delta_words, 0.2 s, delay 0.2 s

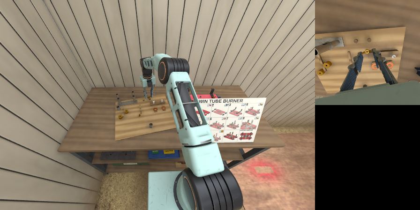R -68 638 666, 0 100 0, 91 0 41, 35. Base. Head -2 48. Camera 728, 0 75 66, 100 0 0

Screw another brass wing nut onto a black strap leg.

R right 87 up 33 near 13 tipnear 1 ccw 28 close 35 B500500500
